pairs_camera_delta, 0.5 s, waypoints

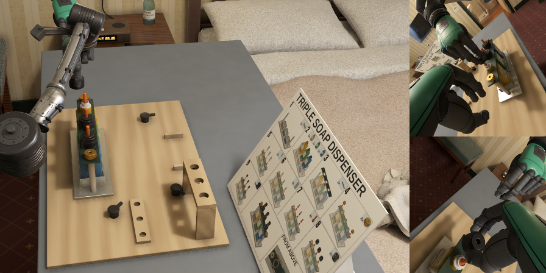R -316 -143 1431, -5 82 57, -39 -54 75, 27, tips 15 25 124, 24 66 125, 6 68 125, -10 43 56, -22 42 51. L -357 -236 1557, 14 93 35, -38 -28 88, 20, tips 15 -29 125, 24 -64 125, 6 -64 126, -10 -40 66, -21 -39 59. Base. Camera 902, 4 -82 -56

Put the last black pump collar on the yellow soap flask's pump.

R: position x=+19 y=+8 z=-15 rotation rx=+1.4 ry=-22.7 rz=-16.0 grip=-14 thumb thumb_x=+0 thumb_y=+11 thumb_z=-3 index index_x=-1 index_y=-3 index_z=-1 middle middle_x=+0 middle_y=-7 middle_z=-2 ring ring_x=+1 ring_y=-1 ring_z=+1 little little_x=+1 little_y=-1 little_z=+1 | L: position x=+0 y=+0 z=+0 grip=-1 thumb thumb_x=+0 thumb_y=+0 thumb_z=+0 middle middle_x=+0 middle_y=+0 middle_z=+0 ring ring_x=+0 ring_y=+0 ring_z=+0 little little_x=-1 little_y=+0 little_z=-1 | base forward=+0 left=+0 turn_left=+0.0
